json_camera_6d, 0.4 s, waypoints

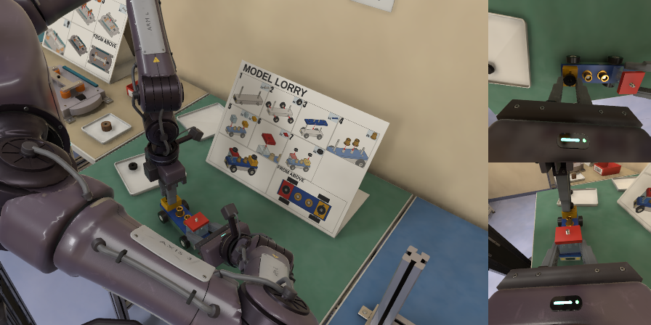R -100 156 955, -61 -13 78, 75 -42 52, 39. L -181 77 1006, -4 74 67, 57 57 -59, 24. Base. Camera 807, 4 -74 -67
{"right": {"position": [-0.100, 0.156, 0.955], "rotation": [-0.260, -0.899, -0.353, 0.747, -0.419, 0.516], "gripper": 0.039}, "left": {"position": [-0.181, 0.077, 1.006], "rotation": [0.818, -0.358, 0.450, 0.573, 0.565, -0.593], "gripper": 0.024}, "base": [0.000, 0.000, 0.000]}

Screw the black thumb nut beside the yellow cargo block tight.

{"right": {"position": [-0.099, 0.156, 0.955], "rotation": [-0.263, -0.897, -0.354, 0.742, -0.423, 0.520], "gripper": 0.030}, "left": {"position": [-0.179, 0.077, 1.005], "rotation": [0.850, -0.323, 0.417, 0.525, 0.586, -0.617], "gripper": 0.016}, "base": [0.000, 0.000, 0.000]}
